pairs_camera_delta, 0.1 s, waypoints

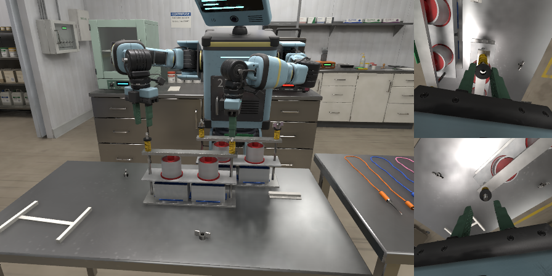R -222 -57 952, 0 94 35, 86 18 -48, 42. L 89 -22 941, 1 94 35, -19 34 -92, 29. Base. Camera 587, 0 -94 -35

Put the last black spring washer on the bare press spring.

R: position x=+0 y=+0 z=+0 rotation rx=+0.1 ry=+0.2 rz=+0.0 | L: position x=+0 y=+6 z=+2 rotation rx=+0.1 ry=-0.1 rz=+0.4 grip=-11 | base forward=+0 left=+0 turn_left=+0.0
